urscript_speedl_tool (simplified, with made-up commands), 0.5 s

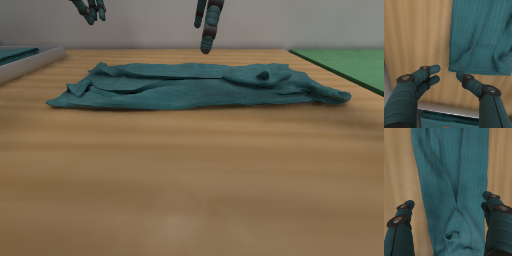R 24 34 320, -21 97 11, 1 -11 99, 126, tips 0 -75 146, 12 74 147, -12 74 147. L -262 17 468, -1 99 11, 4 11 -99, 30, tips 0 24 145, 12 -23 147, -12 -23 146. Base. Head 0 42. Camera 161, 0 67 75, 100 0 0

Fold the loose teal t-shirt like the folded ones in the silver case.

right: speedl(in_tool([0.000, 0.000, 0.000, 0.00, 0.00, 0.00]), a=5)
right: rq_move(0)
right: set_thumb([0.000, 0.000, 0.000])
right: set_index([0.000, 0.000, 0.000])
right: set_middle([0.000, 0.000, 0.000])
left: speedl(in_tool([-0.001, 0.001, -0.001, 0.00, 0.00, 0.00]), a=5)
left: rq_move(194)
left: set_thumb([0.000, 0.000, 0.000])
left: set_index([0.000, 0.000, 0.000])
left: set_middle([0.000, 0.000, 0.000])
set_base([0.091, 0.055, -0.004])
set_head([0.00, 0.00])
